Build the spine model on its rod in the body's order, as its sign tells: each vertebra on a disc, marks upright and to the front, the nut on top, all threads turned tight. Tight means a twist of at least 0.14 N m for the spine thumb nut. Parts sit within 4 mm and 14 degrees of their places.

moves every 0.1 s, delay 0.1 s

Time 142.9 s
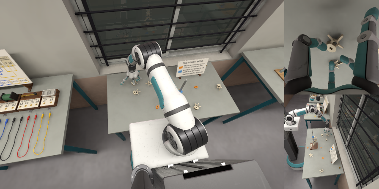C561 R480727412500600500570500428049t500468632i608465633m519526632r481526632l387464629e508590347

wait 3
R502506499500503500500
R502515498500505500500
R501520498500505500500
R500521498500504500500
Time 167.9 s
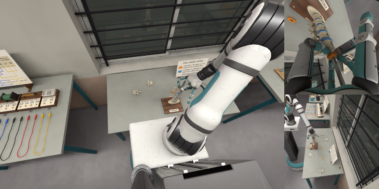C561 R567673355444583492418444489028t500480631i602467638m514518633r487518632l406470643e569539310

Rr502498499l498499499
Ri502499499
R501499499i499500500m499499500r500499500l501500500
R502499499i498500501m500501500r500501500l501501501
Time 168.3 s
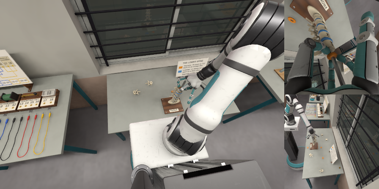C561 R567673355444583493418444489027t500480631i603467638m514518632r487517632l404469641e569539310

Rt500499500m501501500r499501500
R502500500t500498500
Rt500497500i505499497m502502500r499502500l498499499
R503498499t500493501i509497494m503504500r497505500l491497494
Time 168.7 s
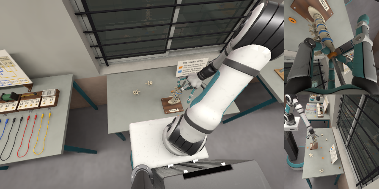C561 R568673356444583493418444489030t500479631i597468642m514519633r486518633l404469642e569539310

R508493500t500492501i507498495m504505500r496506500l489496492
R517489501t500493501i509497492m503504500l489496492
R533491503i507498494l491497492
R546499504500501499500i507498494l494498494
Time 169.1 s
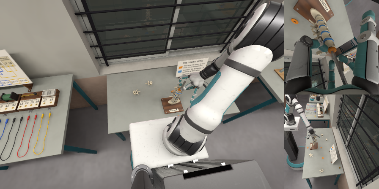C561 R574670356444583493418444489044t500470632i606465635m518524633r482524633l392465634e572539309

R550515501500505495500i505498495l497499497
R548529496501510490500
R541539492501514486500
R535545490500516483500
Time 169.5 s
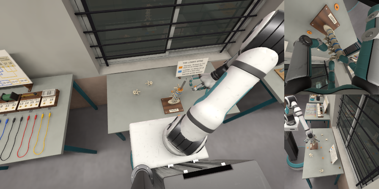C561 R595678356452588499412452498045t500470632i612463630m518524633r482525633l391465632e581545310

R530549488498517481500l496499496
R527550487497517481500
R526551488496517481500
R524552488496517481500
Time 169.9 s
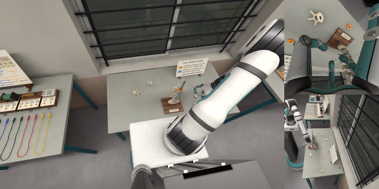C561 R609700352477597504405476522045t500469632i612463629m518524633r482525633l390465632e588552315

R521550490495515483500l496498496
R517547492496512487500
R510539495498507492500l497499497
R504529497499503496500l499500499
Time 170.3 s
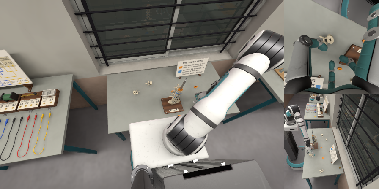C561 R619722348498600500409498542045t500469632i612463629m518524633r482525633l387463629e595565322

R500515498
hold
Rl498499498
hold
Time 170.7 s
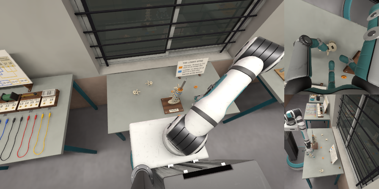C561 R620728348500600500410500543045t500469632i612463629m518524633r482525633l389464631e596569324

hold
R499500500l500500499
R499504500500501500500
R499513499500503500500
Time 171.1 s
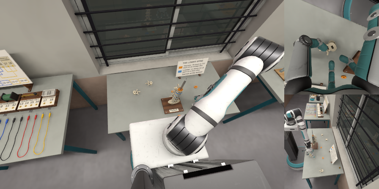C561 R620728348500600500410500543045t500469632i612463629m518524633r482525633l388464630e596569324

R498520499500504500500
R498523500501503500500l500500501
R499522500501502500500
R499518499l500500501
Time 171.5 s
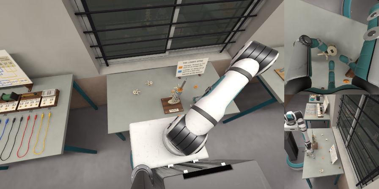C561 R619737348500600500412500547045t500469632i612463629m518524633r482525633l387463629e599578327

R500511499
R499504499
Rl499500499
R499499499
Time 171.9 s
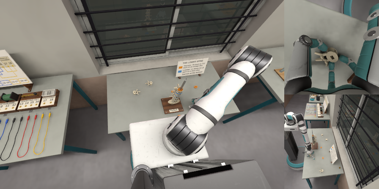C561 R619741348500600500412500548045t500469632i612463629m518524633r482525633l389464630e600581328

hold
Rl498499498
hold
R499498499
hold
R499499499
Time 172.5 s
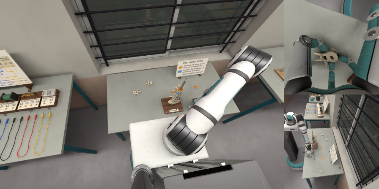C561 R619741348500600500412500548045t500469632i612463629m518524633r482525633l387463629e600580328

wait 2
Rm499499500r501499500
Rt500503500m497496500r503496500
Rt500507500m495493500r505493500
Rt500510500m493491500r506491500
Rt500510500m493491500r507491500
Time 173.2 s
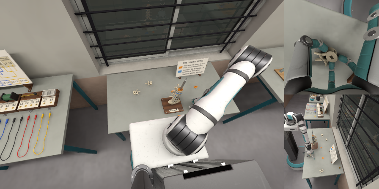C561 R619741348500600500412500548035t500474633i612463629m515520633r485520633l387463629e600580328

Rt500500499i500500501m500500499r501499499l501500500
Rt500502496i498501502m499499496r502498496l502501502
Rt500505494i495502505m497497494r503496494l505502505
R500498499t500505496i494502505m497497497l506502505
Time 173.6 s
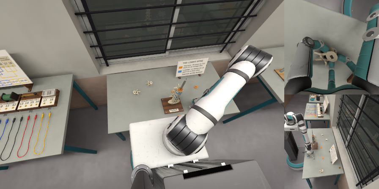C561 R619741348500600500412500548033t500475632i612464630m514518633r486520633l390464632e600580328

R500486499i494502505l507502506
R499472499t500504498i494502505l507502505
R496459500500498500500i494502505l506502504
R492450502500496500500i494502504l505502503
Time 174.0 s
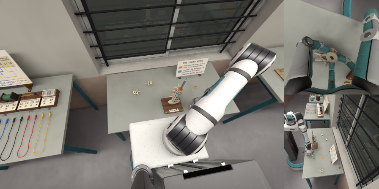C561 R619733348500600500412500547032t500475632i605466636m514519632r486519632l398467638e596571325

R488444504500493500500i494502504l506502504
R484443506500490501500i494502504l506502504
R481443507500488502500i493502504l506502503
R480443507500487502500m497498498l503501501
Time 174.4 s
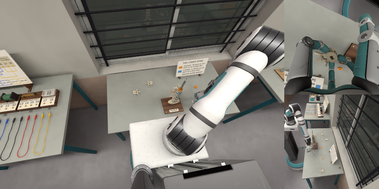C561 R613709350499600501407499536032t500475632i597468641m514518632r486519632l405469643e584551317

R479443507500487502500
R479443507500487502500i496502502l503501501
R478444507500486502500
R478444507500487502500
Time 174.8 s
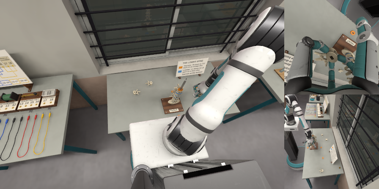C561 R604684353497600501401497517032t500475632i592470644m514519632r486519632l409470644e569536305

R477444507500487502500
R477444506500487501500
R475445505500488501500
R472447505500488501500
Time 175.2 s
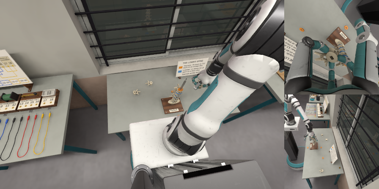C561 R594659356496600500400496497032t500475632i590471645m514519632r486519632l410471644e555527290

R467450504500487500500
R463454502500486499500
R459462500500487498500
R459472499500488498500
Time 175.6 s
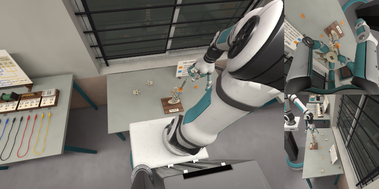C561 R579638358498600500403498477032t500475632i590471645m514519632r486519632l410471644e544524275

R467486499500490499500
R478497500501493500500
R490501500
hold
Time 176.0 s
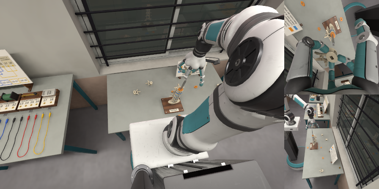C561 R566633358500600500407500464032t500475632i590471645m514519632r486519632l410471644e542524270

hold
hold
hold
R501500500
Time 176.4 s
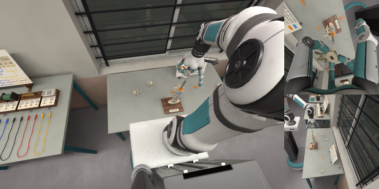C561 R566633358500600500407500464032t500475632i590471645m514519632r486519632l410471644e542524270

hold
R502500500
hold
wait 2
R504507496500502500500t500503498i499500500m498498498r502496497l501500501
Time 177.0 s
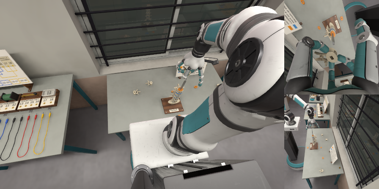C561 R566633358500600500407500464032t500475632i590471645m514519632r486519632l410471644e542524270

R507515494499503500500m499498499
R506516495499503499500t500503499m499499499r502497498
R504514496
R502511498t500503499
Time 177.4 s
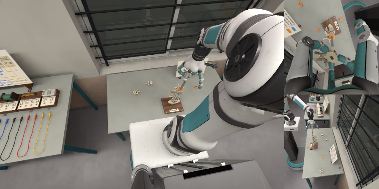C561 R568639356500600499405500468033t500475632i589471645m514519632r485519632l411471645e543524273

R501508499i501499500l499500499
R501504500l498500499
Ri502499499
R500500499
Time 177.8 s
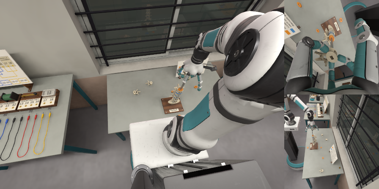C561 R568642356501600499405500468033t500475632i591470645m514519632r485519632l410471645e543524274

Rl498499499
Ri501500499m499499500
hold
R501503500i501500500
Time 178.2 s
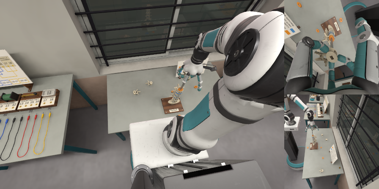C561 R568642356501600499405500468033t500475632i592470644m514519632r485519632l408470644e543524274

R501511499
R501517499
R501518499500500501500
R501516500500500504500
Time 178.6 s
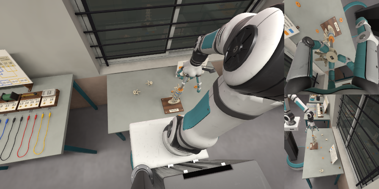C561 R568648356500600499405500468033t500475632i593470644m514519633r485520632l408470644e545524279

R501514500498500508500
R501513500496500511500
R501513500495500515500
R502513499495500517500
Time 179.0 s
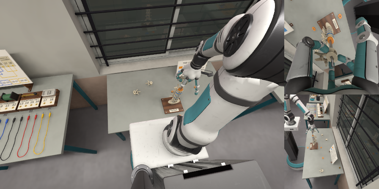C561 R568654356487599495406486468033t500475632i593470644m514519633r486520632l408470644e550526288

R502514499495500518500
R501514500494500518500
R502515500494500518500
R502517500495500516500
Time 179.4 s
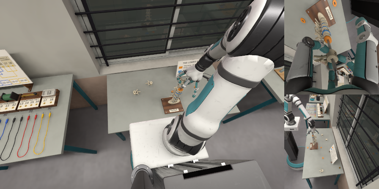C561 R568660355461591487414459471034t500476631i593470644m515520633r485521633l408470644e560532302

R501521499496501513500t500500501i501500499m497497498l499500499
R501522499497501508500
R501520499
R502514499500500501500t500501499m498497497r503496497
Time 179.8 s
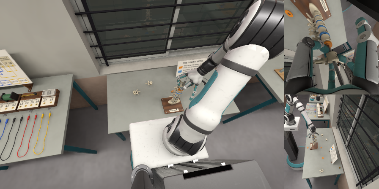C561 R567669355447583482421444474035t500476631i593470643m515520634r484522633l407470643e567539311

hold
hold
Rt500499501r503495497
Rm497497498
Rm499498499r502497499
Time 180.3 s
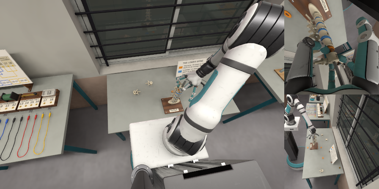C561 R567671355446582482422443474035t500477630i593470643m515521633r484522633l407470643e568540312

R502500500t500501500m500499500r501500500
R503500500t500499500m501500500r500501500
R503500500m500501500r499500500
R507496501t500498500m500501499r499500499
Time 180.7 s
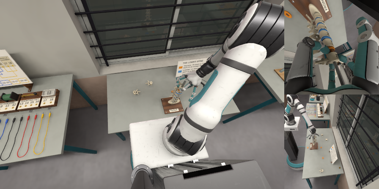C561 R568671355446582482422443474038t500477630i593470643m517522634r484525634l407470643e568540313

R515490504t500498500m500501499
R528489508t500497500m501502499r499500498
R544493514m499500498
R552501513500507497500m498499497
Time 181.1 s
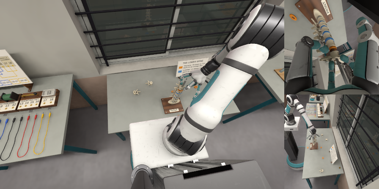C561 R579668359446582482422443474044t500474630i593470643m519525633r481526634l407470643e573542314

R551510507501518493500t500498501i509497494m500500499r501499499l491497495
R542517498502527488500t500497502i514495491l486495491
R529522490501532485500t500497502i514495490l485495490
R520525486499535483500i511496492l490497492
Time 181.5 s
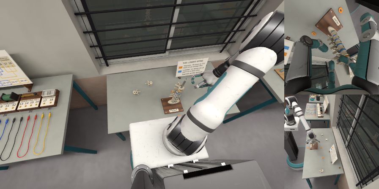C561 R597676360456590501410456504045t500471632i605466635m518525632r482525633l395466635e579543310

R517528485496536482500i507498495l493498494
R513531484494535483500i504499497
R509533484492534484500i501500499
R504533484492532487500t500499500
